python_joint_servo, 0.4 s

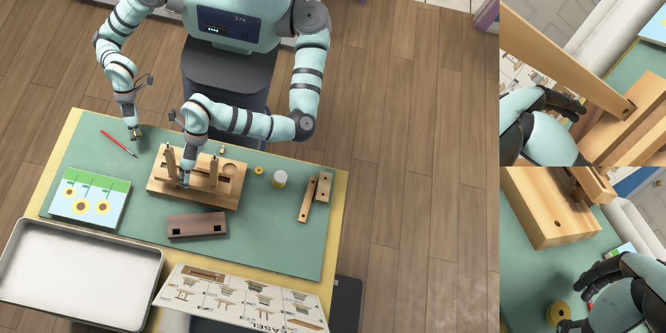R joints 13 35 -7 137 70 -111 53, 400 -221 54, 0 0 -100, 94 34 0, 33, tips 13 18 104, 20 64 105, 5 62 105. L joints 77 24 -54 97 79 -125 115, 530 -10 142, -1 4 -100, -100 0 1, 74, tips 12 4 105, 20 -83 106, 6 -83 105. Torso joints 229. Base. Camera 999 161 1312, -41 -1 -91, -21 97 9
right.servo_j([0.225, 0.618, -0.117, 2.386, 1.224, -1.944, 0.926])
right.gripper.move(0.033)
right.move_thumb(0.013, 0.018, 0.104)
right.move_index(0.020, 0.064, 0.105)
right.move_middle(0.005, 0.062, 0.105)
left.servo_j([1.339, 0.422, -0.943, 1.700, 1.383, -2.176, 2.011])
left.gripper.move(0.074)
left.move_thumb(0.012, 0.004, 0.105)
left.move_index(0.020, -0.083, 0.106)
left.move_middle(0.006, -0.083, 0.105)
torso.move(0.229)
base.move(0.000, 0.000, 0.000)

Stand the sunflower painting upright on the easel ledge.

right.servo_j([0.234, 0.628, -0.093, 2.383, 1.254, -1.946, 0.942])
right.gripper.move(0.035)
right.move_thumb(0.013, 0.016, 0.104)
right.move_index(0.020, 0.063, 0.105)
right.move_middle(0.005, 0.063, 0.105)
left.servo_j([1.344, 0.430, -0.934, 1.711, 1.394, -2.182, 2.016])
left.gripper.move(0.075)
